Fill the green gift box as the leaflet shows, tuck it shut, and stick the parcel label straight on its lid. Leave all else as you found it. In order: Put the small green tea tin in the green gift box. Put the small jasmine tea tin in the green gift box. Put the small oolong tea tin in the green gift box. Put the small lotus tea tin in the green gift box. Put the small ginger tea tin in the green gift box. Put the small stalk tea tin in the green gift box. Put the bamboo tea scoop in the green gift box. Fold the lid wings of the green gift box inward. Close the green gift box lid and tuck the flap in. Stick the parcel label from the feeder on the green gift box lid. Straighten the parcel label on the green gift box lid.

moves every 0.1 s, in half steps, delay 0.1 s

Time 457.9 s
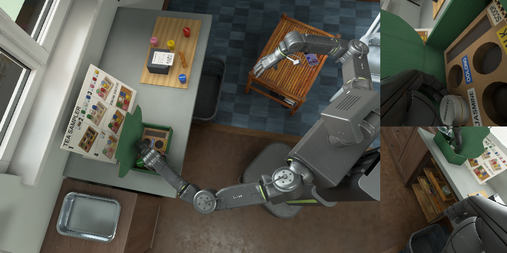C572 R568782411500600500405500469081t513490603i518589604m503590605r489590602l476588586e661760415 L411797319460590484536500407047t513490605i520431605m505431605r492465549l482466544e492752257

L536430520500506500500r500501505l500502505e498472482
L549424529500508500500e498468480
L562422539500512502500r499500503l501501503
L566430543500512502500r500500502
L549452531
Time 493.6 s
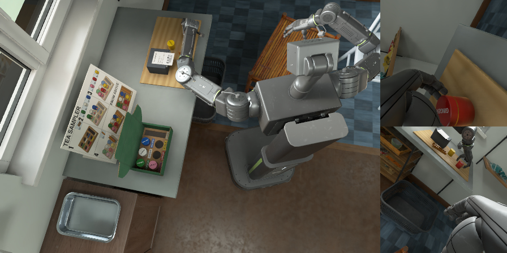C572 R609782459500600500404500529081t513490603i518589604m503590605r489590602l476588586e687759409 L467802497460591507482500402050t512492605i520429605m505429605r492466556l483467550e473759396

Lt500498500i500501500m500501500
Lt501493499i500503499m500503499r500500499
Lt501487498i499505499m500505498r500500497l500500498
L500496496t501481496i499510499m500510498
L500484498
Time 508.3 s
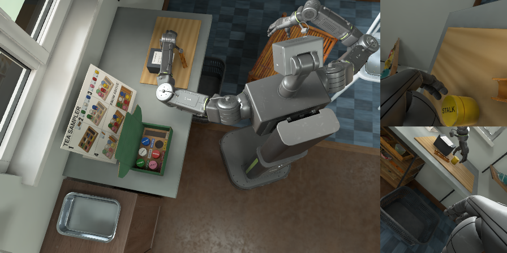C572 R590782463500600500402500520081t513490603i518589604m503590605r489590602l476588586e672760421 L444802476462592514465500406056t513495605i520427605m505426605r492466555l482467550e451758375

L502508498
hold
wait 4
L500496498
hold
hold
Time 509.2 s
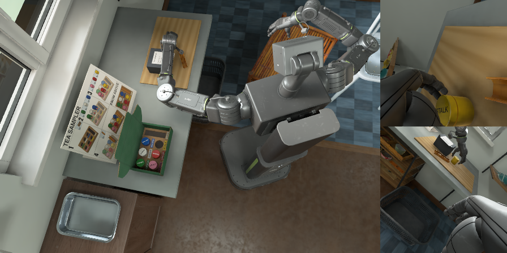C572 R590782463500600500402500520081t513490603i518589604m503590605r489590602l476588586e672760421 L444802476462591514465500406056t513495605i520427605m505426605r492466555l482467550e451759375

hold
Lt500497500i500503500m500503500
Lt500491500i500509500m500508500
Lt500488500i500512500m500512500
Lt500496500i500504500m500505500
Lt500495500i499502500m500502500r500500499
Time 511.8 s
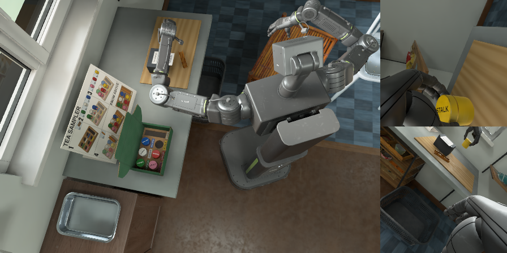C572 R588782463500600500402500519081t513490603i518589604m503590605r489590602l476588586e672760421 L445771469459589518469505405035t513484604i520436605m505437605r492465547l482465542e446748368

B487492531
B482489543
B477486554
B473483562
B471481569
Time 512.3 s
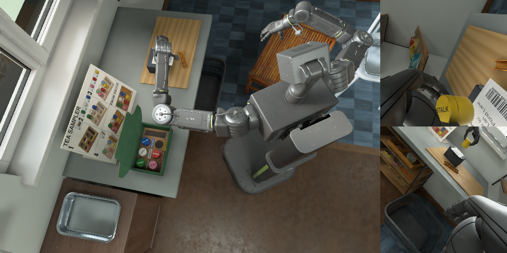C572 R576782454500600500400500500081t513490603i518589604m503590605r489590602l476588586e666760429 L434771433457589510488505401035t513484604i520436605m505437605r491464547l482465542e453748338

B469480574
B468479577
B468479576
B469479574
B471481569
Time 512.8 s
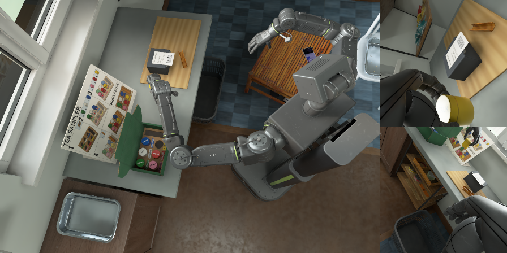C572 R561782440500600500403500474081t513490603i518589604m503590605r489590602l476588586e654760439 L429770383455589499513505401035t513484604i520436605m505437605r491464547l482465542e474748292

B474483562
B478486553
B482489543
B487492531
B492495517
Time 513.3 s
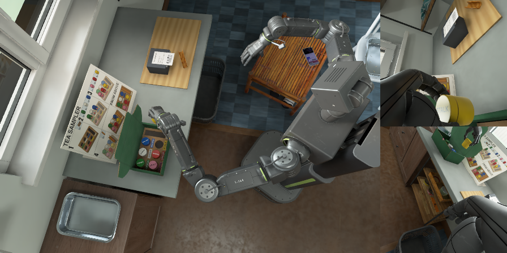C572 R553782428500600500410500457081t513490603i518589604m503590605r489590602l476588586e644760444 L435770347456589490532505405035t513484604i520436605m505437605r491464547l482465542e495748267

hold
hold
hold
hold
hold
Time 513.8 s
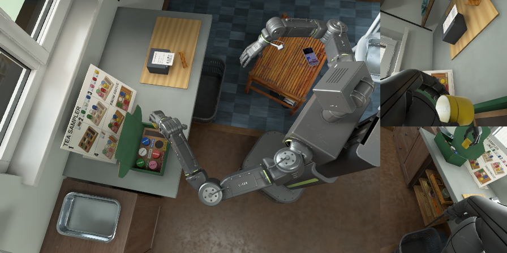C572 R553782428500600500410500456081t513490603i518589604m503590605r489590602l476588586e644760444 L434771346456589490532505405035t513484604i520436605m505437605r491464547l482465542e496748266

hold
hold
hold
L488522477498500498500
L475544453496498496500
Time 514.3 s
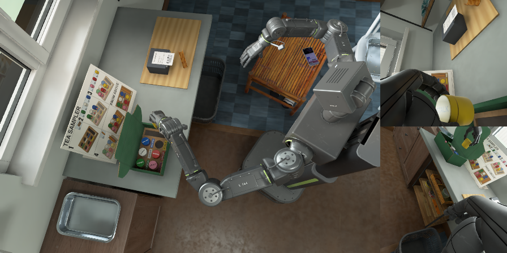C572 R553782428500600500410500456081t513490603i518589604m503590605r489590602l476588586e644760444 L434771346457590490532505405035t513484604i520436605m505437605r491464547l482465542e497748265

L469554430497496494500
L472550423497496494500
L481550432497498494500
L491554451496498496500
L497552472
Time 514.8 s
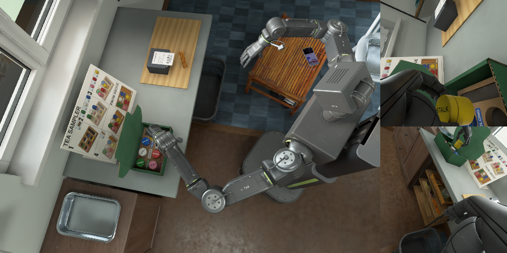C572 R553782427500600500410500456081t513490603i518589604m503590605r489590602l476588586e644760444 L429784331461591487534501406035t513484604i520436605m505437605r491464547l482465542e500749258

L501544486
L503528492
hold
L502502498
hold
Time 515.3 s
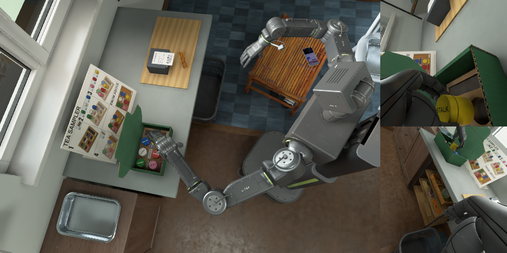C572 R553782427500600500410500456081t513490603i518589604m503590605r489590602l476588586e644760444 L429790329461591486535500406035t513484604i520436605m505437605r491464547l482465542e501751257

hold
L506508501
L508520499500500498500
L508528497
L506530497
L504524498
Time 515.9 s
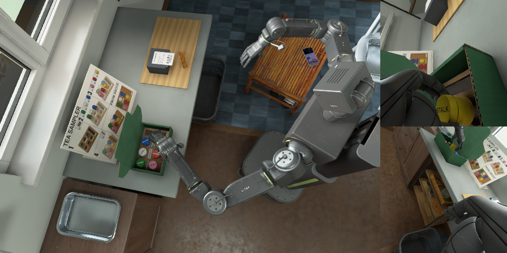C572 R553782427500600500410500456081t513490603i518589604m503590605r489590602l476588586e644760444 L430795329462592486535500406035t513484604i520436605m505437605r491464547l482465542e501752257

L504518500
L502514500
L502518500
L502520498
L502522498
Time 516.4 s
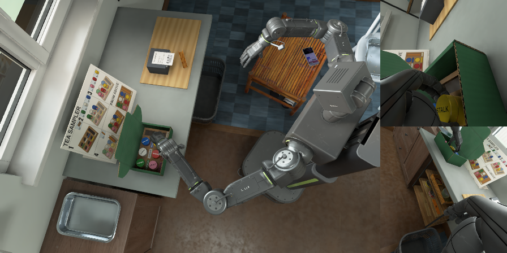C572 R553782427500600500410500456081t513490603i518589604m503590605r489590602l476588586e644760444 L430799329462592486535500406035t513484604i520436605m505437605r491464547l482465542e501754257

L502520500
L502518500
hold
hold
hold
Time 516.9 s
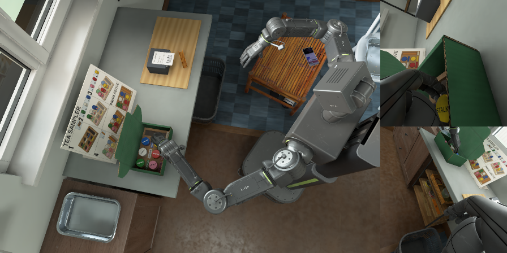C572 R553782427500600500410500456081t513490603i518589604m503590605r489590602l476588586e644760444 L430802329462592486535500406035t513484604i520436605m505437605r491464547l482465542e502755257

hold
Lt503483496
Ri501500500r500493501l500499501
Rm501500500r500468497l501483506
Ri502500500m502500500r501447476l505456499
Rr502454458l506447476
Rr502475460l504463460 Lt500483496
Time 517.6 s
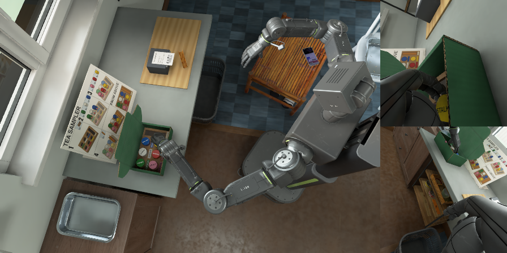C572 R553782427500600500410500456081t513490603i519589604m505590605r491547591l480557591e644760444 L430802329462592486535500406035t514484604i520436605m505437605r491464547l482465542e502755257

Rr500496477
Rr500499493l500501485
Rr500500498l500501496
R489498513500504504500t500505501i500492501m500494500r501500497l501500497e494494503 Lt500491498i499505499m500504499
R464494536501510512500t500511501i500486501m500489500e485494505 Lt501500500i500499500m500501500
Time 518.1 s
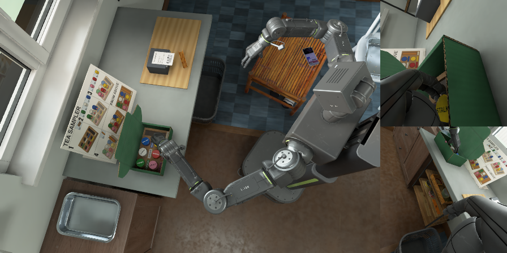C572 R553782428500600500410500456081t513489603i520589604m505590605r491534558l482533552e644759444 L430802329462592486535500406035t513484604i520436605m505437605r491464547l482465542e502755257

R444496558500516518500t500511501i500486501m500488500e477500504 L502490500t500501500m500499500
R434504570500520522500t500511500i500496500m500489500r500500499e470510501 L502476500t500501500i500498500m500498500
R432516571500520522500t500505500i500497500m500495500 L510458505498504500500t500501500i500498500m500497500
R436526572502518522500t500504500 L521440512498508498500t500502500i500497500m500497500
R450526557502514516500t500515500i500491500m500493500r500500498l500501499 L537428526500516496500t500503500i500497500m500497500
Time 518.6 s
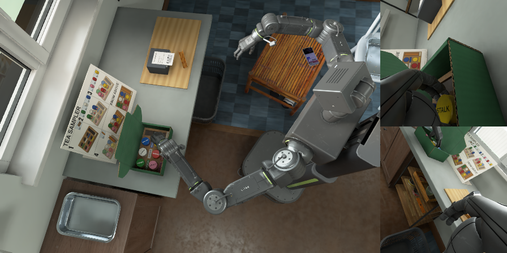C572 R538784442485599500406486469058t513504604i520574606m505575605r492534556l483533550e638762444 L431796330462592486533499405041t513487604i520433605m505434605r491464547l482465542e501753257

R472518535t500504500i500499500m500498500r500500499l500500501 L559422536501526494500t500503500i500498500r500500501l500500502
R489508513t500498500r499500500l500500501 L576424546500532496500m500498500r500502505l500501502e496474496
Rt500493500m500503500r500500501 L591430550502536498500t499501500r500501504l501502505
L601442551504538502500r500501506l500501503
Rm500501500 L607452551508536505500l501502503
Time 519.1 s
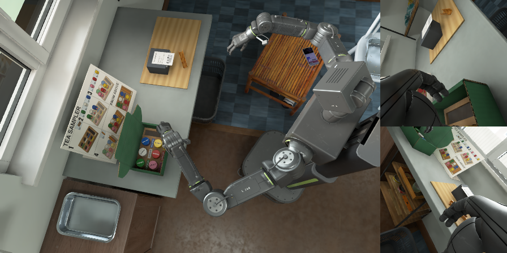C572 R534787447482598501406483472055t513506605i520573606m505573605r492534555l482533550e635763444 L445782339462592494513500401046t513490604i520431605m505431605r491466551l482467546e501748255

R502500500500500502500 L611462550510534505500r500501504l501501502
L613468550512532505500r500500502l501501502
L616470548512530505500
R502498498 L616470548514528505500r500500501l500500501
L614470546514526503500
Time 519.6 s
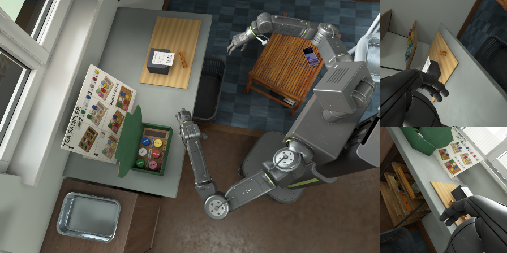C572 R534787447481598501406482472056t513505605i520573606m505574605r492534556l482533550e635763444 L469774351457590511489506401047t513490604i520431605m505431605r491466555l482468549e502748253

L610470544512524503500
L598474540512520501500l500499501
L585476535510516501500
L560484524508512499500
L533490512
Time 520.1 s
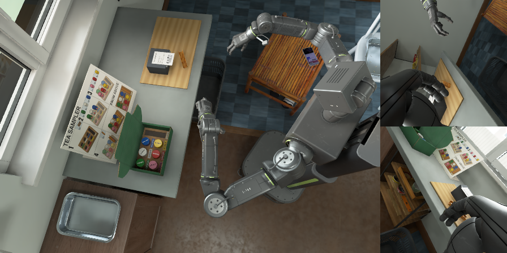C572 R534787447481598501406482472056t513505605i520573606m505574605r492534556l482533550e635763444 L491768361458587525473515405047t513490604i520431605m505431605r491466556l482467550e500750256

L514496503
L504498500500500500500
hold
hold
hold
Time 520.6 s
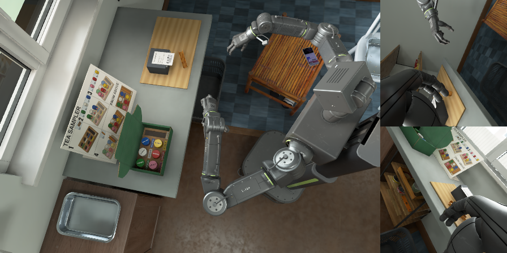C572 R534787447481598501406482472056t513505605i520573606m505574605r492534556l482533550e635763444 L493767362459587526472515405047t513490604i520431605m505431605r491466556l482467550e500750257

hold
hold
R500496498
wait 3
B501500501
B508503504
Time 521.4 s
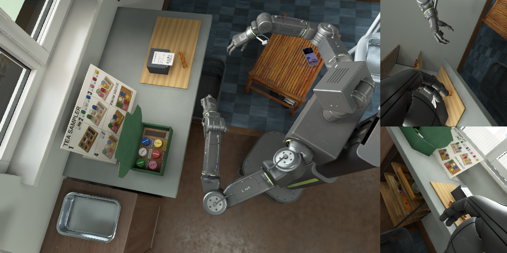C572 R534786446481598501406482472056t513505605i520573606m505574605r492534556l482533550e635763444 L493767362459587526472515405047t513490604i520431605m505431605r491466556l482467550e500750257

B520508511
B532514518
B541518523
L492504497 B544519524
B541517523
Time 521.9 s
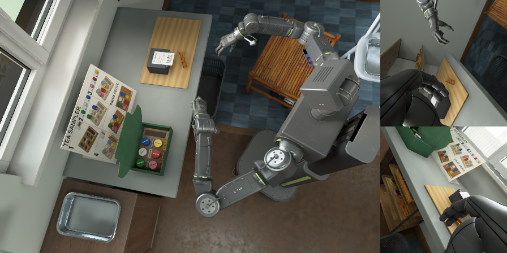C572 R507787445481598500408482466056t513505605i520573606m505574605r492534556l482533550e608763449 L471768358457587523478515404047t513490604i520431605m505431605r491466556l482467550e486750254

B533514518
B520508511
hold
hold
hold
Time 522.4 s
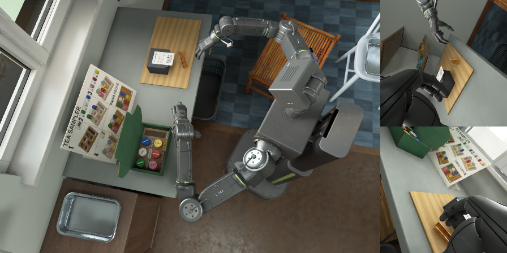C572 R493786443481598499409482462056t513505605i520573606m505574605r492534556l482533550e595763451 L461767355456587522482515403047t513490604i520431605m505431605r491466556l482467550e479750251

hold
hold
hold
hold
hold
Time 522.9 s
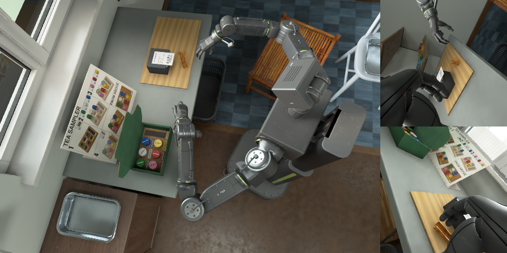C572 R493786444481598499409482462056t513505605i520573606m505574605r492534556l482533550e594763451 L461767355456587522482515403047t513490604i520431605m505431605r491466556l482467550e479750252

hold
hold
R461500512509506495500
R423502526515512490500
R394506533520516486500
